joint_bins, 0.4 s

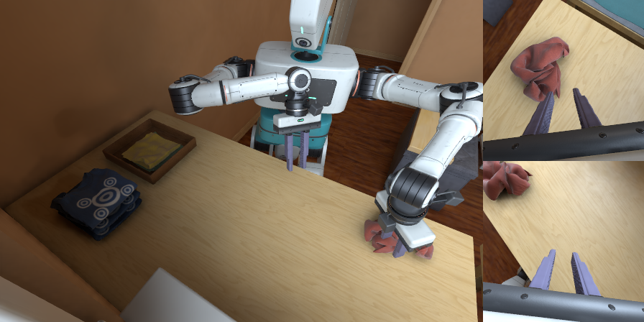R joints 102 18 -78 124 -92 94 -98, 347 9 131, 31 14 -94, 42 -91 0, 34. L joints 113 25 -119 69 -73 95 -33, 543 265 86, -10 27 -96, 94 35 0, 41. Torso joints 207. Base. Camera 906 -66 690, -69 -12 -71, -17 98 0

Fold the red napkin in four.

128 128 128 128 128 128 128 67 116 126 130 114 137 120 164 81 128 128 128 128
